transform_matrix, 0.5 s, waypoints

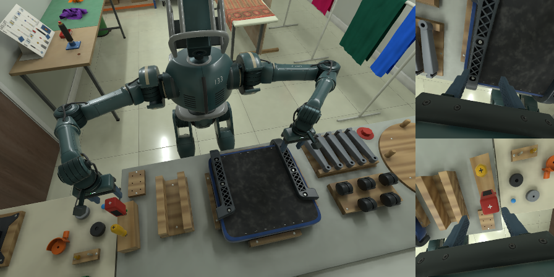R 459 -408 272, 0 0 -100, 6 -100 0, 66. L 365 326 222, 0 0 -100, 1 -100 0, 60. Base. Camera 768 -88 968, -57 8 -82, 18 98 -3
right matrix: 0.998 0.055 0.004 0.459 0.055 -0.998 0.004 -0.408 0.004 -0.004 -1.000 0.272; gripper: 0.066
left matrix: 1.000 0.006 0.001 0.365 0.006 -1.000 0.001 0.326 0.001 -0.001 -1.000 0.222; gripper: 0.060
base: 0.000 0.000 0.000

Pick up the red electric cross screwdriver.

right matrix: 0.998 0.055 0.004 0.459 0.055 -0.998 0.003 -0.407 0.004 -0.003 -1.000 0.272
left matrix: 1.000 0.006 0.002 0.365 0.006 -1.000 0.000 0.326 0.002 0.000 -1.000 0.222
base: -0.001 -0.011 0.000
